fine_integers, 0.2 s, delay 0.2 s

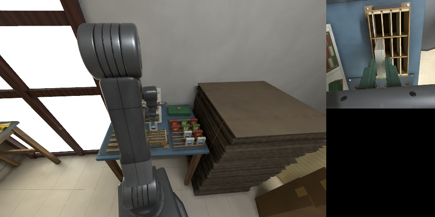R 412 -140 997, 0 0 -100, -96 27 0, 15. Base. Camera -89 -29 1530, 73 -27 -63, -34 -94 0
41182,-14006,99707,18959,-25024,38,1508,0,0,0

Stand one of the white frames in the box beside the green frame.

41479,-13323,99596,18983,-25069,7,829,-2,4,1
